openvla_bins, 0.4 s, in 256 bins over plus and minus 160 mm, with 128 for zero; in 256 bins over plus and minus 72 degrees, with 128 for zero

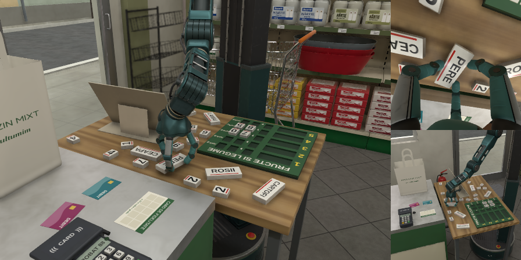R -60 90 926, 0 91 41, 73 29 -63, 53, tips 0 -35 152, 30 17 153, -30 17 153. Base. Camera 500, 0 -91 -42

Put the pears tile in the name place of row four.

161 108 111 103 146 120 65 128 128 128 128 128 128 128 128 128 128 128 128
